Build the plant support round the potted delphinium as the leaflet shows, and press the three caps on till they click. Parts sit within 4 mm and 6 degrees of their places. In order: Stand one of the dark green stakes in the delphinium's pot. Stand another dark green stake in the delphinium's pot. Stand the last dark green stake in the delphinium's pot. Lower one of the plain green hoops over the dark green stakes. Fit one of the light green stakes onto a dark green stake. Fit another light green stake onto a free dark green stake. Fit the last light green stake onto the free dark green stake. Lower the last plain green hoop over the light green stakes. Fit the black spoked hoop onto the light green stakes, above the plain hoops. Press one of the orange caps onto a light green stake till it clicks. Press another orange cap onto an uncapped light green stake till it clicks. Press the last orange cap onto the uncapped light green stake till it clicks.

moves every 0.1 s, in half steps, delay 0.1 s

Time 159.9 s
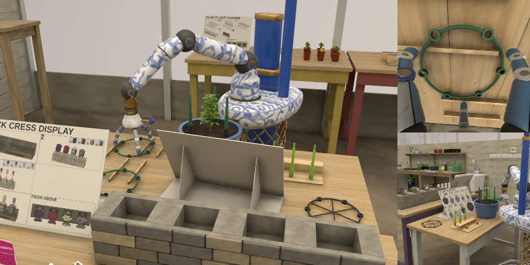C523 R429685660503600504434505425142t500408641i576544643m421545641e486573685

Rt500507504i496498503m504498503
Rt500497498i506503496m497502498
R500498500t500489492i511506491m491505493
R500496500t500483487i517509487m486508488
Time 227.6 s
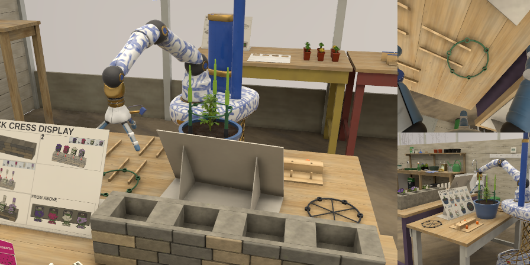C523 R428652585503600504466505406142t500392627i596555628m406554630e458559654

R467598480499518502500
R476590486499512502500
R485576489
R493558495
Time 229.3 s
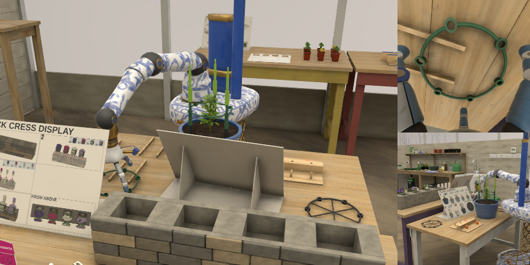C523 R421687581503600507455508411142t500398633i590552633m411551633e453589642

R499528502t500500501i498499501m501500501
R499516502t500499499
hold
hold
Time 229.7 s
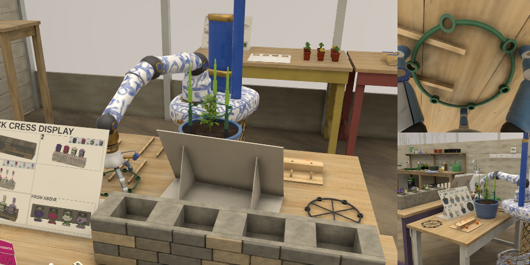C523 R421691581503600507455507411142t500400634i588551634m412551634e453592642

hold
R500496500497500501500t500501501i497498502m502499501
R501492503t500503503i496497504m504498503
R501494503498500499500
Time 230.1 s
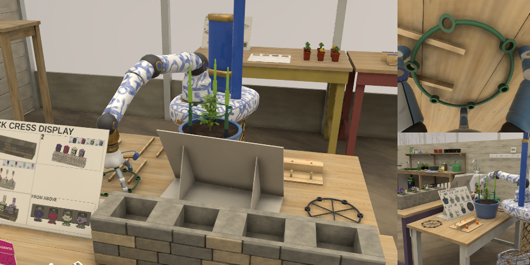C523 R421691581502600505455506411142t500400634i587550635m413551635e453591642

Rt500503503i495497504m503498503
Rt500504503i494497505m505497504
Rt500504503i494497504m505497504
Rt500504503i494497504m506496504
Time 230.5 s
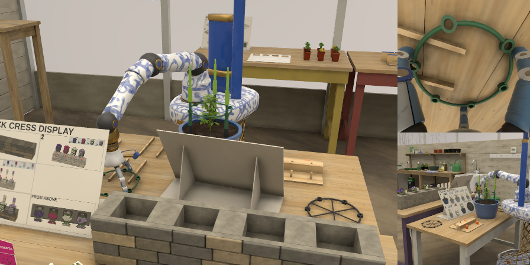C523 R421690581503600505455505411142t500404638i582548639m418548639e452589643

Rt500499499i498499501m505497504
Rt500501500i497498502m502498501
Rt500504502i492495504m506496503
R500500500t500509504i488493506m510494505
R500496500i487493507m511494506
R499492502t500508504i489493506
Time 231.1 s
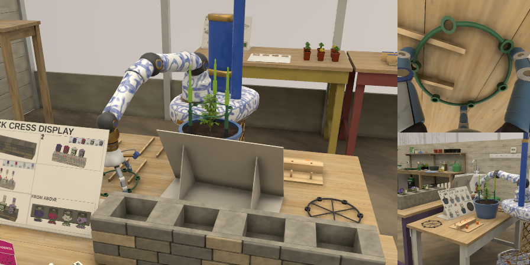C523 R421690581502600505455505411142t500406639i580547640m419546640e452589643

R499488502
R500482500
R502478501
R502484501
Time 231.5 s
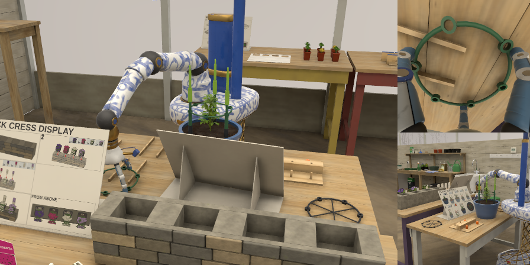C523 R421687581503600505455505411142t500406639i580546640m420546640e452588643

hold
hold
R500482500
R500462500
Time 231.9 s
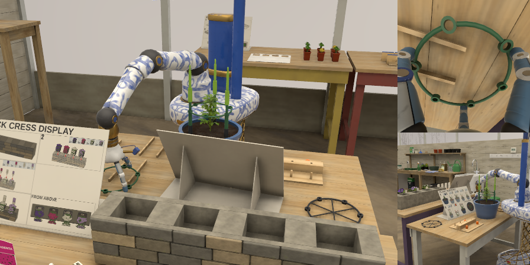C523 R421686581503600505455506411142t500406639i580546640m420546640e453586643

R502438501
R506422500500498500500
R511402500500496500500
R516392502500492500500
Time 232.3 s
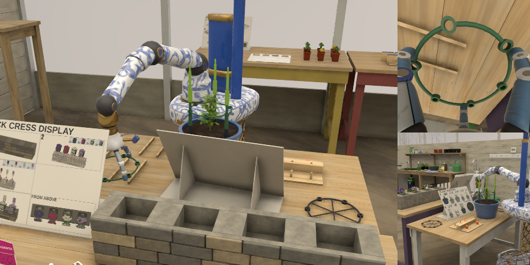C523 R422672581502600505456505410142t500406639i580546640m420546640e454578645

R521386502500490500500
R524386504500490500500e514442525
R529388503501490498500
R532390507501488498500
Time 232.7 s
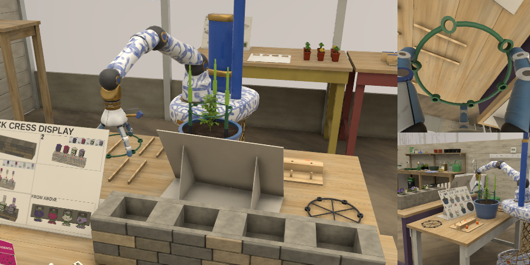C523 R427645581502600504463504407142t500406639i580546640m420546640e458562652

R541390506501486498500
R545392507500486500500
R548396509500486500500t500508504i490493505m509495504
R551398512501484498500
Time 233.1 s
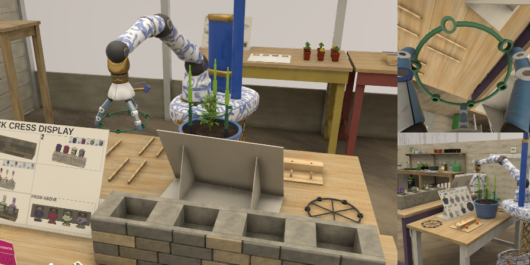C523 R435625582501600503471503404142t500406639i580546640m420546640e463553655

R557400515501482498500
R560402516498482499500
R567406521498482499500
R570412524501480498500
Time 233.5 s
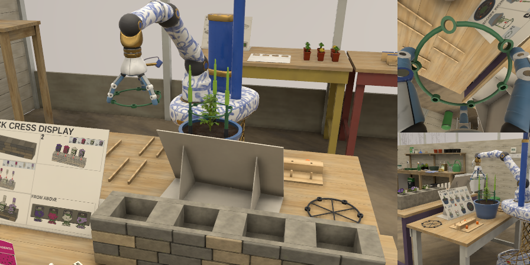C523 R447604585501600502484502401142t500406639i581546640m420546640e469544661

R574416526501478498500
R579420530499478497500
R582428538498476499500
R584434543500474500500
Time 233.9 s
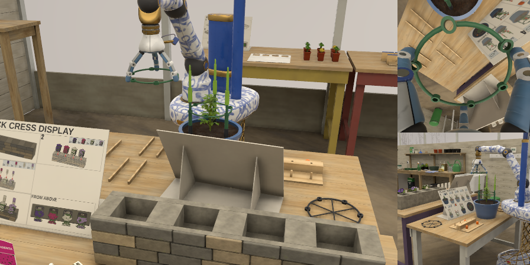C523 R465585592501600501502501400142t500406639i581546640m420546640e479533671

R589442547500474500500
R589450552499474497500
R591458559499472497500
R591468563499470497500
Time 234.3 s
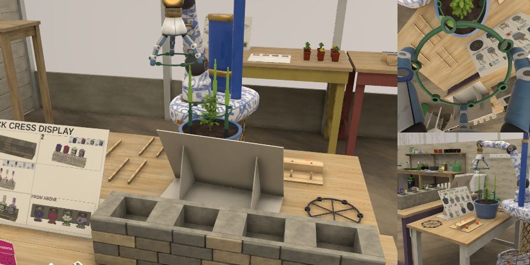C523 R484574603502600500521499402142t500406639i581546640m420546640e488526683

R590480569499470497500
R588490575499468497500
R583504577498468499500
R575518576498470499500
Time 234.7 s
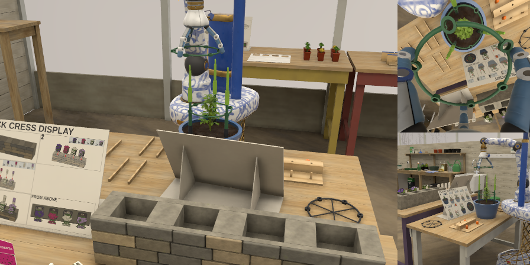C523 R503572618502600498543497410142t500406639i581546640m420546640e497521700

R559536567501474498500
R541546553501482498500
R522546531501490498500
R510538513
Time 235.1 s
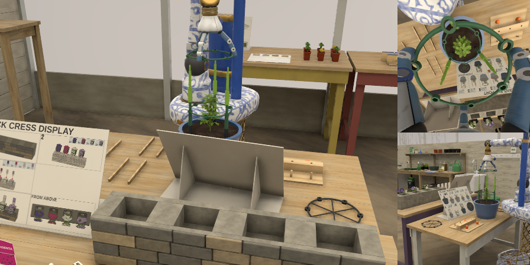C523 R512580629503600497555496417142t500406639i581546640m420546640e503521712

R501522503
R500508500
hold
hold
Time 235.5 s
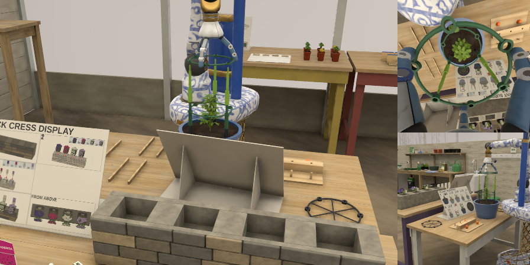C523 R513583629503600498555496417142t500406639i581546640m420546640e503521712

hold
R498502499
R497508497502500501500
R497510497
R498510499
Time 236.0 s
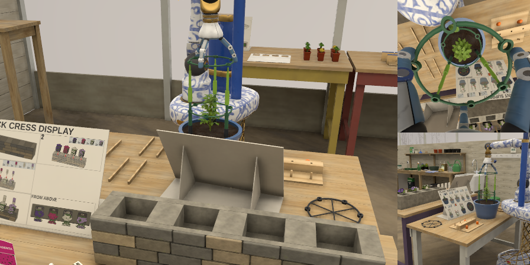C523 R512585629503600499555497417142t500406639i581546640m420546640e503521711

R499512502
R500516500
R500518500
R500516500
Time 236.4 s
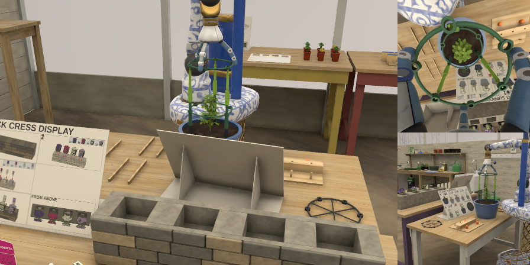C523 R512587629503600499555497417142t500406639i581546640m420546640e503521711

hold
R500504500
R500500500t500509504i490494505m508494505
hold
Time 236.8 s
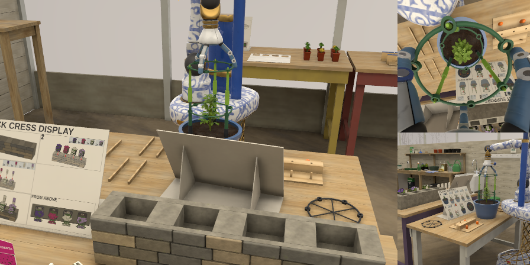C523 R512589629503600499555497417142t500406639i580546640m419546640e503521711

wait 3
R500500500
R498502499
R498506499
R498508499
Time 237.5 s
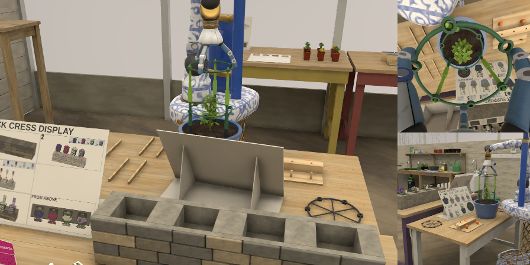C523 R512590629503600499555497417142t500406639i580547640m419546640e503521711

R500508500
R500508500
R500508500
R500508500
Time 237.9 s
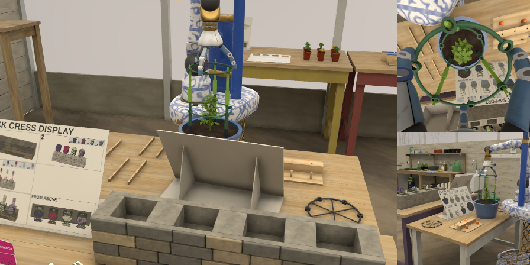C523 R512591629503600499555497417142t500406639i580547640m419546639e503521711

hold
hold
Ri492493505m510495506
hold
hold
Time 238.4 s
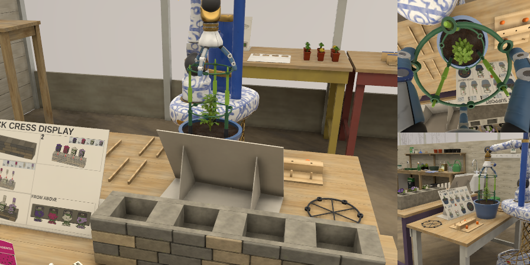C523 R512592629502600498555498417142t500406639i580547640m418547639e503521711

R500496500
R500490500
R500486500
R500486500
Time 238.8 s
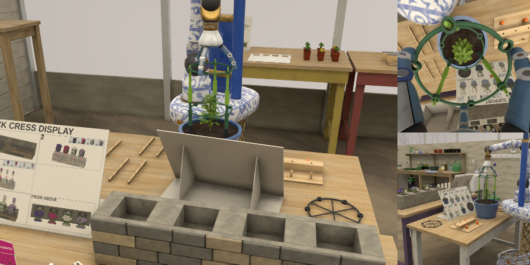C523 R512591629502600499555498417142t500406639i581546640m420547640e503521711

R500490500
Ri490494505m508494504
hold
hold
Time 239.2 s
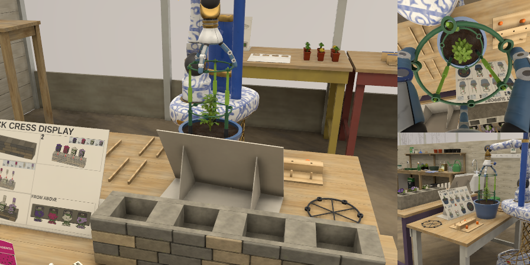C523 R512589629503600499555497417142t500406639i581546640m420547640e503521711

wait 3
R499502502
R499506502498500499500
R499508502
R500506500
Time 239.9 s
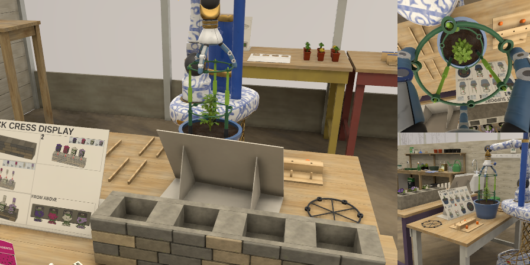C523 R512589629503600498555497417142t500406639i580547640m419547640e503521711

R500508500
R500510500
R500508500
R500506500
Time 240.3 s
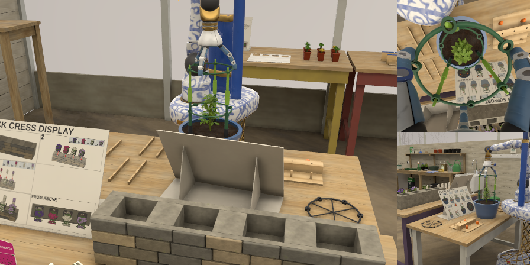C523 R512591629503600498555497417142t500406639i580547640m419547640e503521711

hold
hold
hold
R500514500
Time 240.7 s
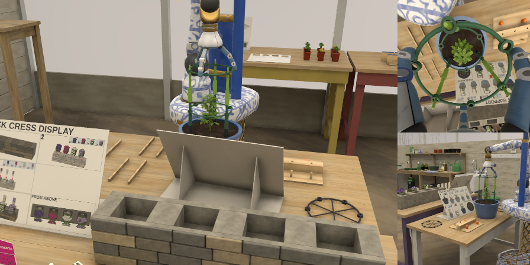C523 R512592629503600498555497417142t500406639i580547640m419547640e503521711

R500530500t500509505i491493505m508496504
R500544500
R498548499
R498546499
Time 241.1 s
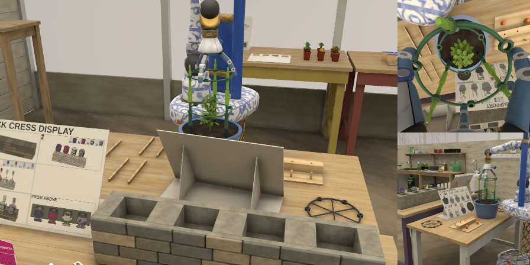C523 R512600629503600498555497417142t500407640i581547640m419547640e502521710

R500540500
R500532500
R500522500
hold
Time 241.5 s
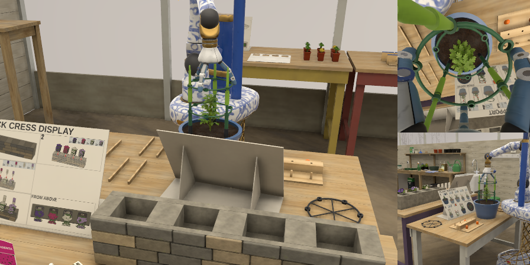C523 R512608629503600498555497417142t500407640i581547640m419547640e502521708

R500502500
hold
R500500500
Rt500506503i493495504m506496504
Rt500502501i498498501m502499501
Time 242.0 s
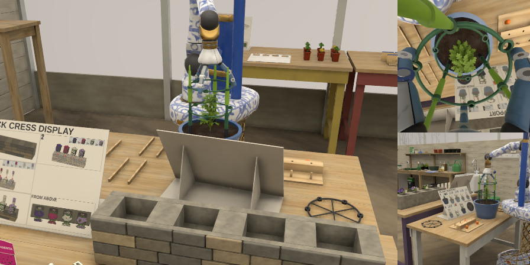C523 R512608629503600498555497417142t500407640i581547640m419547640e501521708

R500498500t500499500i501500500m499500500
R500496500t500499499i501501499m499501499
R500494500t500498498i501501498m498501498
R500484500t500498498i502501498m498501498
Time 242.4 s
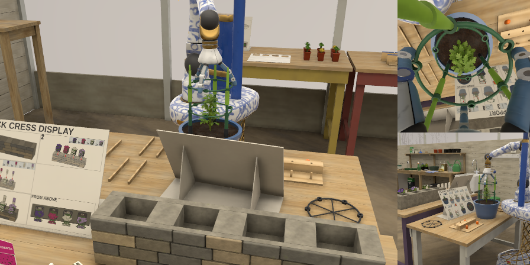C523 R512607629503600498555497417142t500405638i582548639m418548639e502521708

R500470500t500494495i506503495m495503495
R499454502t500490492i510506493m490505493
R500444500t500488490i512507491m488506491
R500440500
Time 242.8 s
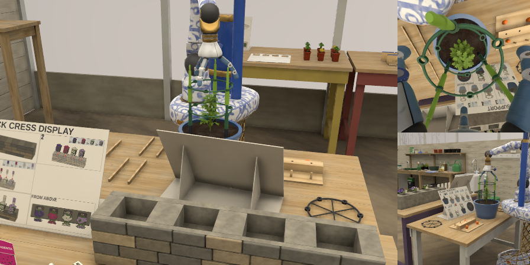C523 R512598629503600498555496417142t500395631i591553632m409553632e503521710

R500438500
R499438502t500499499m498501498
R500438500
R500440500
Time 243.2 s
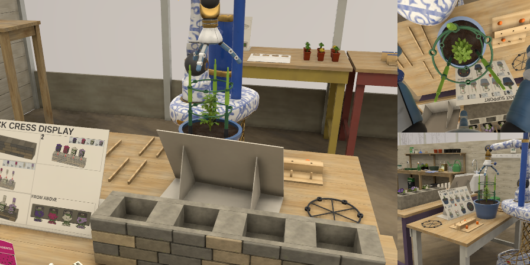C523 R512587629503600498555496417142t500391627i596556628m406554630e503521712

R500448500
R500476500
R500504500
R500512500
